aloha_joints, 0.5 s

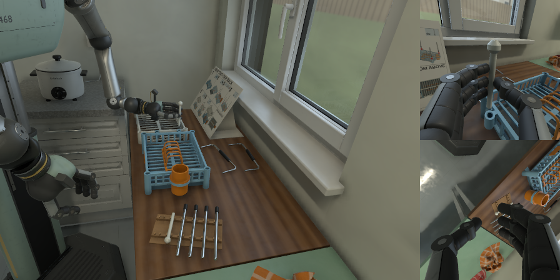R joints 64 70 -88 120 -50 -3 44, 420 -212 237, 10 46 -88, 1 89 46, 25, tips 0 -23 145, 23 21 146, 0 20 146, -23 21 146. L joints -31 50 -40 82 69 20 152, 361 472 167, 100 5 0, 5 -100 -2, 5, tips 0 14 145, 23 -10 147, 0 -9 147, -23 -9 146. Torso joints 922. Base. Camera 825 -588 689, -24 84 -49, 95 31 8
[-0.546, 0.881, -0.693, 1.434, 1.201, 0.349, 2.653, 0.04, 0.000, 0.014, 0.145, 0.023, -0.010, 0.147, 0.000, -0.009, 0.147, -0.023, -0.009, 0.146, 1.114, 1.230, -1.537, 2.095, -0.871, -0.055, 0.767, 0.20, 0.000, -0.023, 0.145, 0.023, 0.021, 0.146, 0.000, 0.020, 0.146, -0.023, 0.021, 0.146, 0.922, 0.000, 0.000, 0.000]

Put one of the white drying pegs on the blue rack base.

[-0.526, 0.814, -0.669, 1.359, 1.192, 0.396, 2.675, 0.00, 0.000, 0.005, 0.141, 0.023, -0.006, 0.146, 0.000, -0.002, 0.144, -0.023, -0.005, 0.145, 1.112, 1.229, -1.538, 2.093, -0.869, -0.056, 0.765, 0.21, 0.000, -0.024, 0.145, 0.023, 0.021, 0.146, 0.000, 0.021, 0.146, -0.023, 0.021, 0.147, 0.923, 0.000, 0.000, 0.000]
